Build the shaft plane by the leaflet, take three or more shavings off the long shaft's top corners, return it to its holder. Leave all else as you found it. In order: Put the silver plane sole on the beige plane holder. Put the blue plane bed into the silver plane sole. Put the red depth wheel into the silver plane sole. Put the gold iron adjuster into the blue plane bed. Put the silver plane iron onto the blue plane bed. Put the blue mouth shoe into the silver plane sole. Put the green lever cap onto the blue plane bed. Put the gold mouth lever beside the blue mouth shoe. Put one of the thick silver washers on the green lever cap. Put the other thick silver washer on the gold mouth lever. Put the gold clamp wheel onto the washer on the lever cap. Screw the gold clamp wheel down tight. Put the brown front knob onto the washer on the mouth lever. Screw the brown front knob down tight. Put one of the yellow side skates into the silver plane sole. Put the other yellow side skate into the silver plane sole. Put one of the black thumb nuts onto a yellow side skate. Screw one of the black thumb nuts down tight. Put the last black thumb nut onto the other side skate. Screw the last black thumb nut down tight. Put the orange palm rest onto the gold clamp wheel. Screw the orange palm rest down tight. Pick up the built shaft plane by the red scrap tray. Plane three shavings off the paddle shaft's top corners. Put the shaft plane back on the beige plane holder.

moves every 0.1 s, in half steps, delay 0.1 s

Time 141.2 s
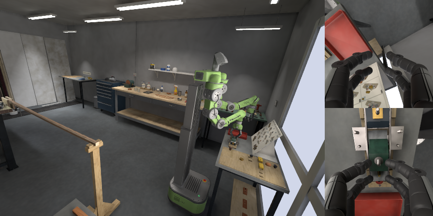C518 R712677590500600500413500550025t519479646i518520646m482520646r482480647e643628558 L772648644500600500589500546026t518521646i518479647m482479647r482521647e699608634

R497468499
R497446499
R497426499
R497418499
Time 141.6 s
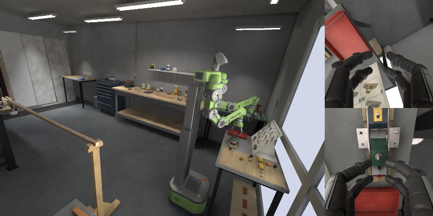C518 R712668590500600500413500550025t519479646i518520646m482520646r482480647e643626558 L773648644499600500589501546026t518521646i518479647m482479647r482521647e699608634

R497416499
R497426499
R497442499
R497464499
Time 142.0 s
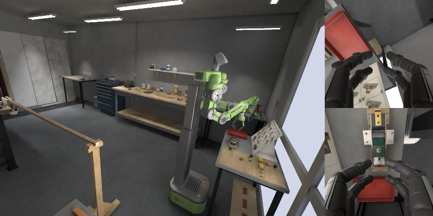C518 R712652590500600500413500550025t519479646i518520646m482520646r482480647e646617559 L772648644499600500589501546026t518521646i518479647m482479647r482521647e699608634

R497484499
hold
hold
R497500499
R497508499e503510501 L497508499e503510501
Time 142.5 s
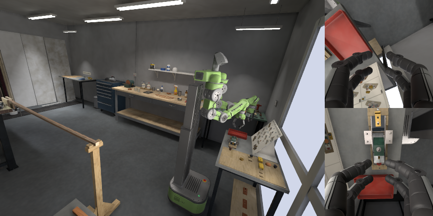C518 R712649590500600500413500550025t519479646i518520646m482520646r482480647e646613559 L773648644500600500589500546026t518521646i518479647m482479647r482521647e699608634

R497522499e503524501 L497522499e503524501
R496538498e502538499 L497538499e503538501
R497548499e500548500 L497548499e500548500
R497552499e502552499 L497550499e500550500
